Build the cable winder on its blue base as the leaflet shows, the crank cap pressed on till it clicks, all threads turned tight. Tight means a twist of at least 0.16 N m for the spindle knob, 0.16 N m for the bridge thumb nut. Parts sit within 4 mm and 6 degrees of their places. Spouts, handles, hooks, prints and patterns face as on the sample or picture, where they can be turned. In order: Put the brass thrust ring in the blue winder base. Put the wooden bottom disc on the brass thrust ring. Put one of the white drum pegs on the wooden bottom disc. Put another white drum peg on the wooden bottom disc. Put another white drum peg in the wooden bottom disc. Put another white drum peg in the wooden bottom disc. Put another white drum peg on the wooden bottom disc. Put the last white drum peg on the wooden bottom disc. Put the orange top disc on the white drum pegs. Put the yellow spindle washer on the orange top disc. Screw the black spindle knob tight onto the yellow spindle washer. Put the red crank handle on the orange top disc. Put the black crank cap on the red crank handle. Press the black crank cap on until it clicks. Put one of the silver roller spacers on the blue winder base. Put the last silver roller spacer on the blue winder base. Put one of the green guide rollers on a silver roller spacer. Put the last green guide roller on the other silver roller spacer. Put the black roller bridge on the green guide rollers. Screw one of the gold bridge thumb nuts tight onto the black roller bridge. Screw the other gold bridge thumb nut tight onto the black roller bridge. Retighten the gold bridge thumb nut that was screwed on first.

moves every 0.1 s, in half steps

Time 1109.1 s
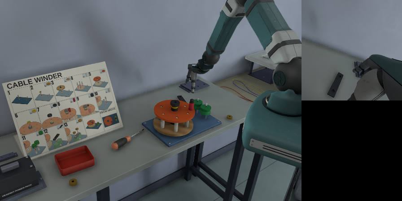C529 R555668589486599496482501598069t515489623i515603625m506543574e588542520

R472562553505484490500
R482562534503490495500
R491552518503494497500
R497538508
R500524503
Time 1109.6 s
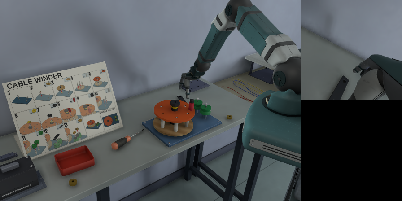C529 R551682598492600498473500596069t515489623i515603625m506543574e584557528

R500514500500500500500
R500504500
hold
hold
R497516503502498499500
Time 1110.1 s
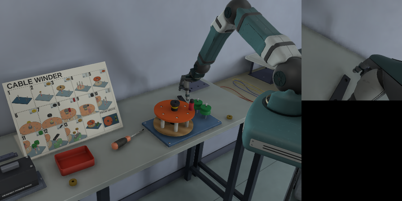C529 R551684598492600498473500596069t515489623i515603625m506543574e584558528

R494532505502494496500
R494536505502492496500
R497528503502494496500
R499520498503494497500
R499514498503494497500
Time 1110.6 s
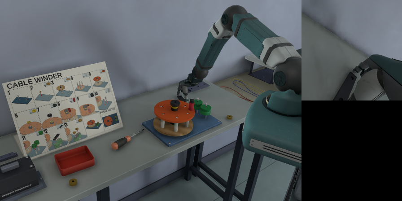C529 R550692599496600499467499595069t515489623i515603625m506543574e583565530

hold
hold
hold
Rt500508501i500494501
Ri500494501
Ri500496500
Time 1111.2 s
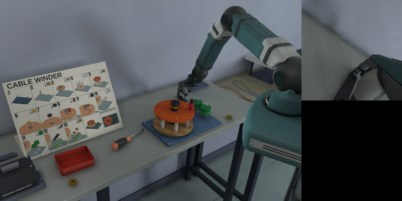C529 R550692599496600500466499594061t515494624i516597626m506543574e582565530

Rt500502501i500504499
Rt500505502i500501500m500500498
Rt500505501m500500497
Ri500498500m500500497
Rt500503500m500500497
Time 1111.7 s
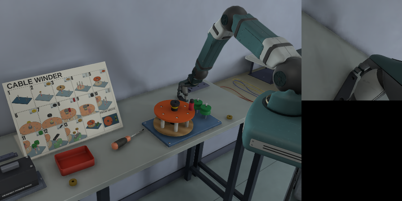C529 R550692599496600500466499594060t515496625i515599626m506544571e582565530

Rm500500497
Rt500504500i500496501
hold
R500500500502498499500
R499500498503488492500t500504501i500496501
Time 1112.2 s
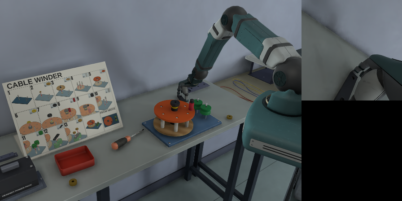C529 R550692599497600500466499594060t515496624i515598626m506544568e582565530

R497500500505478485500
R496500498507476484500
R497500497507474484500
R497500497510474484500
R497500497508476485500
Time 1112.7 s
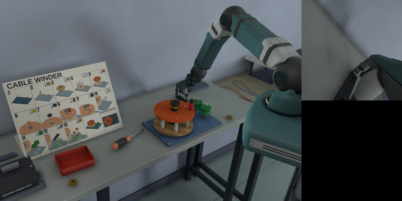C529 R550692599511599507446499584060t515496625i515598626m506544568e581565530

R499500498505486490500
hold
hold
Rt500503500i500497500
Rt500501500i500499500
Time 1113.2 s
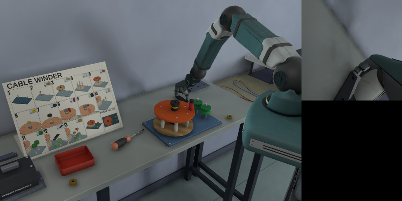C529 R550692599514598510441500581060t515496624i515598626m506544568e581565530

Rt500499500i500501500
Rt500498500i500502500
hold
Ri500501500
Rt500498500m500500502
Rm500500504
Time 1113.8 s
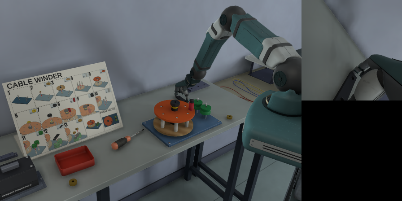C529 R550692599514598510441500581064t515493624i515600626m506543569e581565530

hold
hold
hold
R502502499501500502500
hold
Rm500500501
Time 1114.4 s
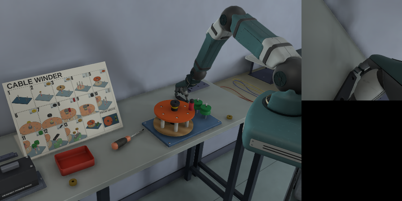C529 R550693599514598511441499581065t515492624i515600626m506544572e581565530

R500500500i500502499
hold
Rt500505500i500498500m500500502
hold
Rt500503500i500502499
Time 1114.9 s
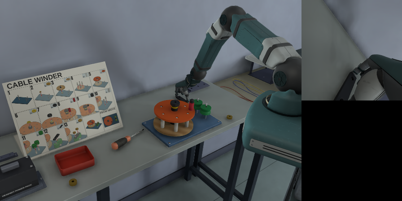C529 R550692599514598511441499581061t515494624i515597626m506543574e581565530

Rt500503501i500501500m500500499
Rt500504502m500500497
Rt500505501i500499500
Rm500500497
Ri500497500m500500497
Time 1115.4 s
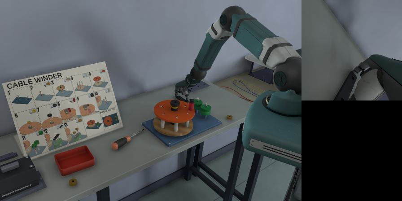C529 R550692599514598511441499581061t515495625i515598626m506544571e581565530

Ri500497501m500500497
Rt500504501i500496501
R500494500m500500498
R500486500
R500478500
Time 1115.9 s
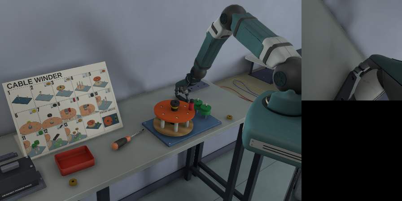C529 R550691599514598511441499581060t515495625i515597626m506544568e581564529

R500472497
R502464496
R503452492
R507438484
R512428474500498500500
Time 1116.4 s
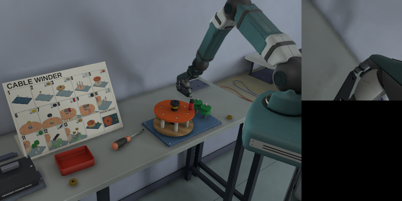C529 R551678596513598511441499581060t515495625i515597626m507544568e583554526

R519424458500498497500
R526426441500498497500
R534442426500498497500
R539462414500496497500
R541482410500496497500
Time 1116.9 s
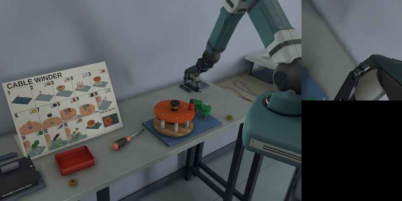C529 R559663578515598513439499579060t515495625i515597626m507544568e588534514

R540498408500496497500
R538508418
R532510430500498497500
R524512448
R515512466499498498500
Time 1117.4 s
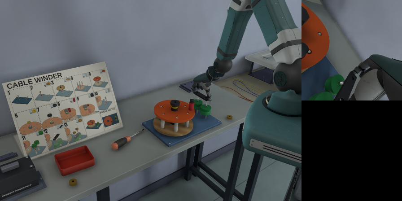C529 R567665559516598514437499578060t515495625i515597626m507544568e590528509

R509512482
R503508492
hold
hold
R500500500
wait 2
R500504500
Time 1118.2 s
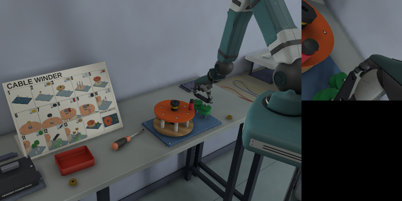C529 R568666557517598514437500577060t515495625i515597626m506544568e590529509

R500506500
R498508501
R498508501
R500510500
R500510500
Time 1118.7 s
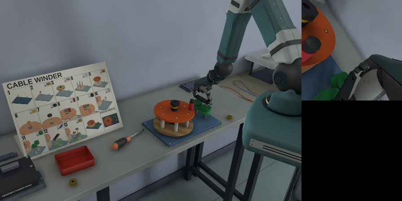C529 R568668557517598514437500577060t515495625i515597626m507544568e589531511

R500510500
R500510500
R500510500500502500500
R500510500
R500510500
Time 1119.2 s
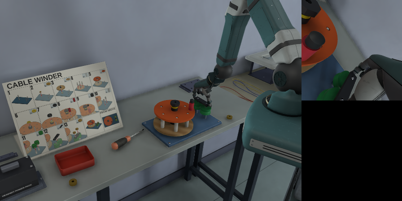C529 R568671558516598513437500578060t515495625i515597626m506544568e588533513

R500512500500500500500
R500512500
R500510500
hold
hold
